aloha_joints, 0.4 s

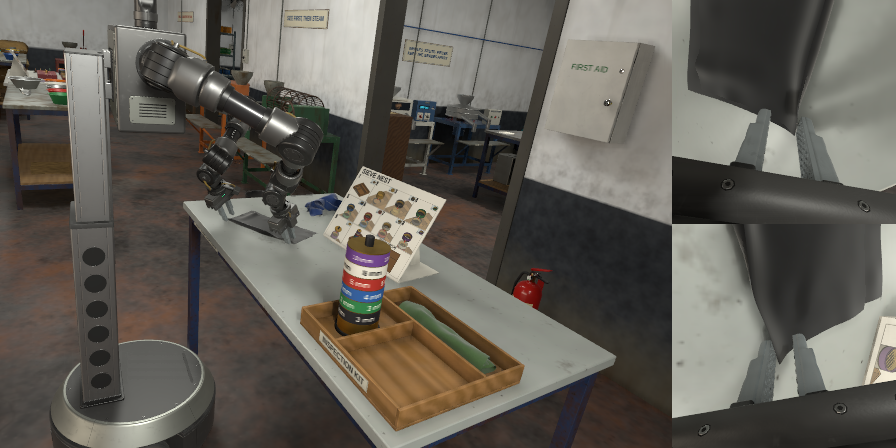R joints 68 26 -122 97 -21 -38 22, 499 -135 26, 41 23 -88, 77 44 47, 19. L joints 67 -11 -140 105 -83 -45 -15, 347 126 26, 41 23 -88, -77 -44 -47, 27. Torso joints 884. Base. Camera -119 -1567 654, 46 82 -34, 89 -45 12
[1.178, -0.197, -2.443, 1.835, -1.443, -0.779, -0.257, 0.25, 1.181, 0.461, -2.126, 1.688, -0.374, -0.672, 0.385, 0.17, 0.884, 0.000, 0.000, 0.000]

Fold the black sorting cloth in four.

[1.204, -0.248, -2.464, 1.885, -1.466, -0.741, -0.164, 0.27, 1.199, 0.489, -2.125, 1.751, -0.392, -0.700, 0.400, 0.27, 0.884, 0.000, 0.000, -0.001]
